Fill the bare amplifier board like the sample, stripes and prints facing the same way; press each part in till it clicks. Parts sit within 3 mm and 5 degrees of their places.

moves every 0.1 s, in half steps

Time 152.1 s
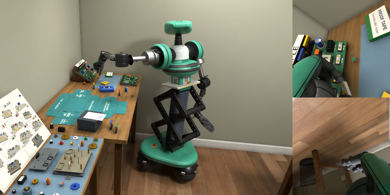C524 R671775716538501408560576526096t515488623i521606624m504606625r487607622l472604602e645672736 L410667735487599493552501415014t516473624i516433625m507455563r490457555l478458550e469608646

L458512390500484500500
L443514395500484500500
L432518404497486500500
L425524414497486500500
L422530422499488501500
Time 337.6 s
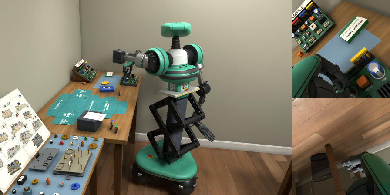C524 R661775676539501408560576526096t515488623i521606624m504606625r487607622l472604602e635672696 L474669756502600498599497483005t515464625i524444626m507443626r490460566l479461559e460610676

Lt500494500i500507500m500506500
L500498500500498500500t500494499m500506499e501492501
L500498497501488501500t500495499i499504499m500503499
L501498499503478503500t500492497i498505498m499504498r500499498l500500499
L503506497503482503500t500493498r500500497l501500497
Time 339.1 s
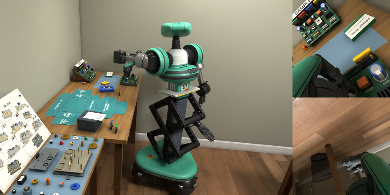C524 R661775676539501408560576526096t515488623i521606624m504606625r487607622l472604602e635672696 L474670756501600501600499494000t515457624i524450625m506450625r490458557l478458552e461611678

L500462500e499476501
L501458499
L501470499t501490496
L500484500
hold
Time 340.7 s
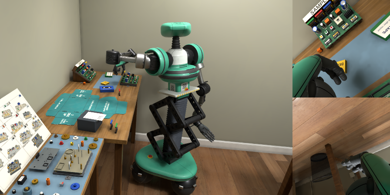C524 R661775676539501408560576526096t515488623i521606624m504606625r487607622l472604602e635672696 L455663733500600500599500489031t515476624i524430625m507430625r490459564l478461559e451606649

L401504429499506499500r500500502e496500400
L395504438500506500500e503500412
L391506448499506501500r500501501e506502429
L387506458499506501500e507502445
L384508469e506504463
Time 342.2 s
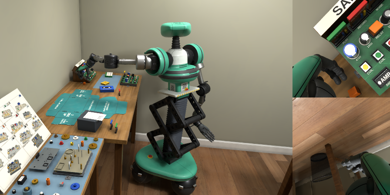C524 R661775676539501408560576526096t515488623i521606624m504606625r487607622l472604602e635672696 L384672717500600500597500477032t515477624i524430625m507430625r490460566l478461560e451610638

L501502501
hold
hold
hold
L500520500500502500500
L500538500
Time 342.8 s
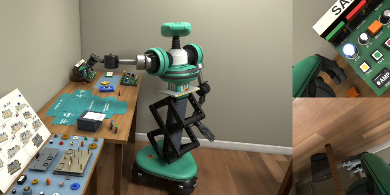C524 R661775676539501408560576526096t515488623i521606624m504606625r487607622l472604602e635672696 L384673717500600500597500477032t515477624i524430625m507430625r490460566l478461560e451610638

L500544500
L501532501501500499500
L500520500
L500510500
L500504500
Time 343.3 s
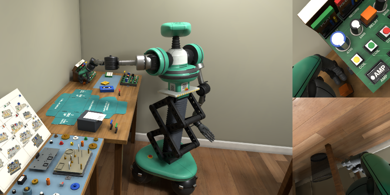C524 R661775676539501408560576526096t515488623i521606624m504606625r487607622l472604602e635672696 L383681717500600500597500476032t515477624i524430625m507430625r490460566l478461560e451613640

hold
hold
hold
Lt500496500i500505500m500505500
hold
Lt500496500i500506500m500505500
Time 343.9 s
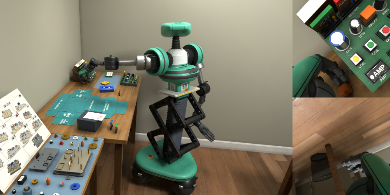C524 R661775676539501408560576526096t515488623i521606624m504606625r487607622l472604602e635672696 L384682718500600500597500476024t515473624i524434626m507434625r490460566l478461560e451613640

Lt500496500i500506500m500505500
Li500506500m500505500
Lt500497500i500506500m500505500
Lt500497500i500506500m500505500
Lt500499500i500506500m500505500
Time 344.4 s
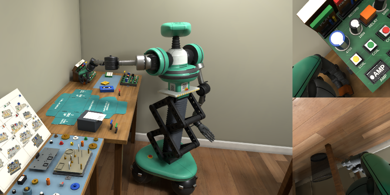C524 R661775676539501408560576526096t515488623i521606624m504606625r487607622l472604602e635672696 L384682718500600500597500476014t515470624i524442626m507441626r490460566l478461560e451613640

Li500502499m500501499
Lt501493498i499503498m499502498r500500499l501500499
Lt501488497i499503498m499503498r500500497l501500497
Lt501487496i499505498m499504498
L500496500t501488497i499506498m500505498r500500497l501500497e499492501
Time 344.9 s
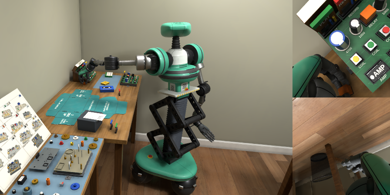C524 R661775676539501408560576526096t515488623i521606624m504606625r487607622l472604602e635672696 L384682717500600500597500476012t515469624i524443625m506442625r490460563l479461557e451613640

L500488500r500500497
L501476501r500500497l500500498
L500462500r500500497l500500498
L500454500
L500452500r500499497l500499498
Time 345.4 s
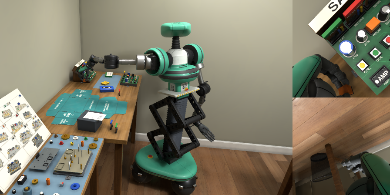C524 R661775676539501408560576526096t515488623i521606624m504606625r487607622l472604602e635672696 L384675718500600500597500476012t515469624i524443625m506442625r490460560l479461554e451611639

L500464500
L500480500
Lr500499499l500499498
hold
hold
L513474504r499499499l500499500
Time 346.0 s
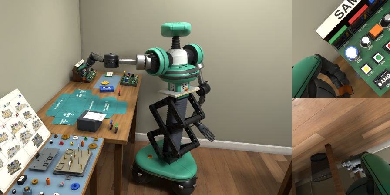C524 R661775676539501408560576526096t515488623i521606624m504606625r487607622l472604602e635672696 L384670718500600500597500476012t515469624i524443625m506442625r490459557l478459551e451609638

L531450511500498500500
L564432524500496500500e500472489
L595434535499494501500e500470494
L616446542499492501500e500476503
L626460547499490501500e500484517
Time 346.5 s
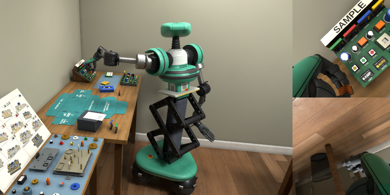C524 R661775676539501408560576526096t515488623i521606624m504606625r487607622l472604602e635672696 L401657724499600500598501480012t515469624i524443625m506442625r490458556l478458551e451604636

L630474548499490499500e500486531
L630484548499490499500e500490542
L632496550499490499500e501494552
L632502550500490500500e504496564
L632510550499490499500e508498574
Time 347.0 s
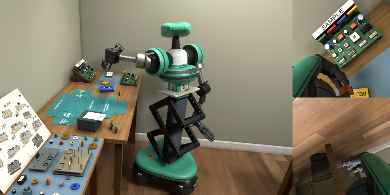C524 R661775676539501408560575526096t515488623i521606624m504606625r487607622l472604602e635672696 L433653735499600500599501489012t515469624i524443625m506442625r490458556l478458551e451601646

L632518547497490500500e514502585
L629528547497490500500e520510591
L624540545500492500500e525518591
L612552541500492500500e530526586
L593560534500494500500e530530572
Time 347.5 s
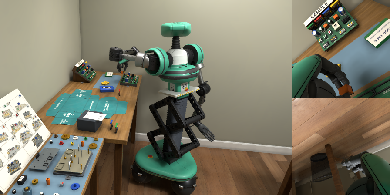C524 R661775676539501408560576526096t515488623i521606624m504606625r487607622l472604602e635672696 L464661746498600499600502497012t515469624i524443625m506442625r490458556l478458551e456604668

L564560524500496500500e524530552
L535552513
L514534506
L503516500
L500504500
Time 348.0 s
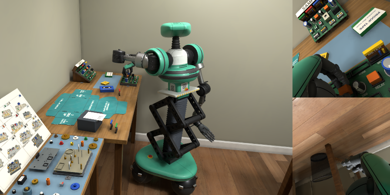C524 R661775676539501408560576526096t515488623i521606624m504606625r487607622l472604602e635672696 L473672750498600499600502499012t515469624i524443625m506442625r490458556l478458551e460610675

hold
hold
L501504499500498497500
L500506497499498496500
L500508497
hold
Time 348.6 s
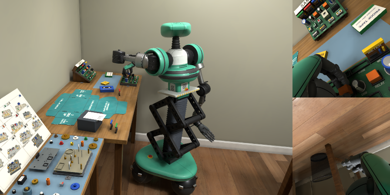C524 R661775676539501408560576526096t515488623i521606624m504606625r487607622l472604602e635672696 L473673749500600498600500500012t515469624i524443625m506442625r490458556l478458551e460611675

L500506500
L500506500500498500500
L500506500500494500500
L500504500500492500500
L500504500500502500500
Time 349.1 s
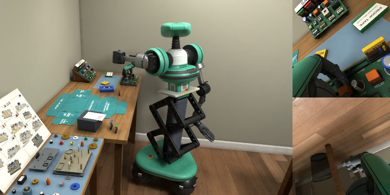C524 R661775676539501408560576526096t515488623i521606624m504606625r487607622l472604602e635672696 L473674749500600498600500503011t515469624i524443625m506442625r490458556l478458551e460612676

L501504499500512500500
L501504499500510500500
L500502500500500500500
hold
L500500500500496500500
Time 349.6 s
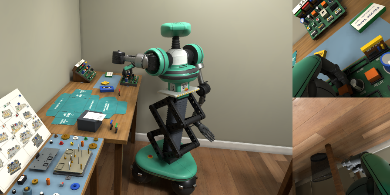C524 R661775676539501408560576526096t515488623i521606624m504606625r487607622l472604602e635672696 L473675749500600498600500499012t515469624i524443625m506442625r490458556l478458551e460612675

hold
hold
Lt502491498i498505499m500503499r500499500
Lt501497500i499502500m500501500
Lt500501500i500499500m500499500r500501500
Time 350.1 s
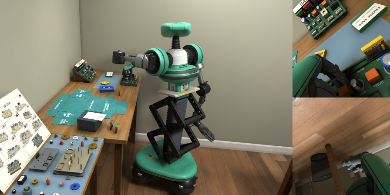C524 R661775676539501408560576526096t515488623i521606624m504606625r487607622l472604602e635672696 L473675749500600498600500500013t515469625i524442626m507441625r490457556l478458551e460612675

Lt500501500r500501500
Lt500502499i501498499m500498499
Lt500502500i500497500m500498500
Lt500505500i500493500m500493500r500500501l500501501
Li500492500r500501504l500500503
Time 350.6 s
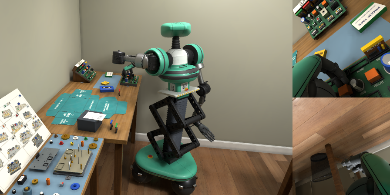C524 R661775676539501408560576526096t515488623i521606624m504606625r487607622l472604602e635672696 L473675749500600498600500500023t515474624i524436626m507435625r490458557l478459552e460612675

Lt500502500i500494500m500495500l500501504
Lr500501506l501502506
L500496500t500499500l501502503
L500488500r500500504l500500502
L500480500r500500502l500500502
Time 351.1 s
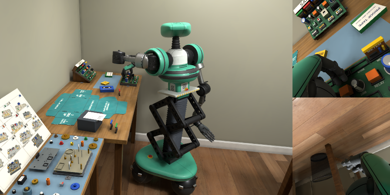C524 R661775676539501408560576526096t515488623i521606624m504606625r487607622l472604602e635672696 L473674749500600498600500500027t515474624i524432626m507432625r490460565l478460558e460612675

L500478500r500500502
L500480500
hold
hold
hold
Lt500498500i500504500m500503500
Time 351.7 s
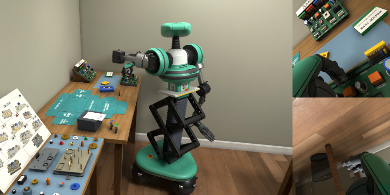C524 R661775676539501408560576526096t515488623i521606624m504606625r487607622l472604602e635672696 L473671749500600498600500500027t515474624i524432626m507432625r490460566l478460559e460610675

Lt500495500i500506500m500505500
Li500506500
Lt500496500i499506500m500505500
Lt500496500i499506500m500505500
Lt500496500i500506500m500505500
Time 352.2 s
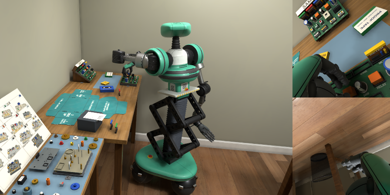C524 R661775676539501408560576526096t515488623i521606624m504606625r487607622l472604602e635672696 L473671749500600498600500500011t515468624i523442626m507440625r490460566l478460559e460610675

Lt500496500i500506500m500505500
Lt500496500i500506499m500505500
Lt500496500i500505499m500505500
Lt500496500m500505500
L501498499500502500500t500496500
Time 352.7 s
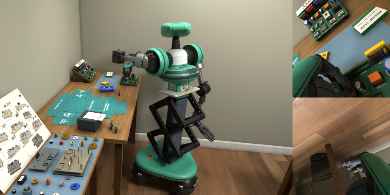C524 R661775676539501408560576526096t515488623i521606624m504606625r487607622l472604602e635672696 L473671749500600498600500500000t515462624i524449625m507447625r490460566l478460559e460610675

L506498497501508499500t500496500
L508500497504512499500t500499499e493492487
L506506497504510499500t500495498i499503499m499503498r500500499
L501512499t501491497i498505499m499505498r500500497l501500498
L500516500t501489496i498505498m499506497
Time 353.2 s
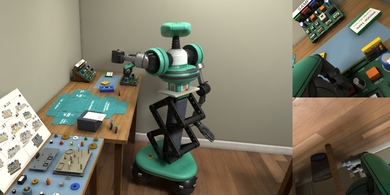C524 R661775676539501408560576526096t515488623i521606624m504606625r487607622l472604602e635672696 L475672749501600501600499494000t515459624i523451625m506450625r490460564l479460558e459610673

L500520500t500497499i500501499m500502499r500500497l501499497
L499528499m500501500r500500497
L500532497l500500498
L501534499t501494498i500501500r500499498
L503528500t502490497i499502500m500502499l500500498
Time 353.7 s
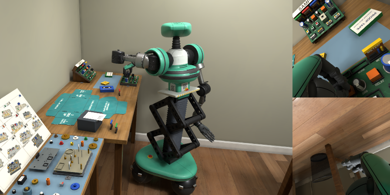C524 R661775676539501408560576526096t515488623i521606624m504606625r487607622l472604602e635672696 L474672749500600502600500494000t514461624i523453624m506453623r490459560l479460555e459610673

L504512499t502488496i499502500m500502499r500499498l500499498
L507494499r500499497l500499498
L504476499l500499498
L503460500499500499500i499504498r500499498l500499498
L501460499r500499498e500476500
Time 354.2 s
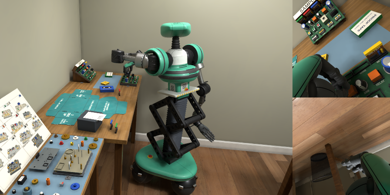C524 R661775676539501408560576526096t515488623i521606624m504606625r487607622l472604602e635672696 L475668749501600500600499494000t515458624i523451625m506451624r490458557l478458552e458609673

L501470499
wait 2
Lt501494498i500503499m500502499r499499499l500500499
Lt501498500i500501500m500501500r499500500l501500500
L500498500m500501500r500501502l501501502
L499498493500508500500t500498500i500499500m500499500l500501501
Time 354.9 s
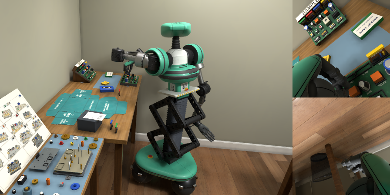C524 R661775676539501408560576526096t515488623i521606624m504606625r487607622l472604602e635672696 L475665749501600500600499494000t515459624i524450625m506450625r490458557l478458551e458606672

L496500482500522500500t500504500i501493501m500493500l500501501
L494500463500540500500t500511500i502486501m500486500r500501505l501502505
L493500448500556500500t500513500i500486500m500485500l501501504
L492500438500566500500
L490500436500570500500r500500502l500500502e477490376
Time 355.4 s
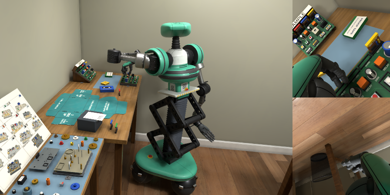C524 R661775676539501408560576526096t515488623i521606624m504606625r487607622l472604602e635672696 L473665739501600500591499459021t515471624i524435625m506435625r490459562l479460556e452605655

L492498438500570500500r500500502
L492498438499570499500i500499500r500500502l500500502
L492502438499570499500r500500502l500500502
L490500436500570497500
L490500436501572499500r500501501
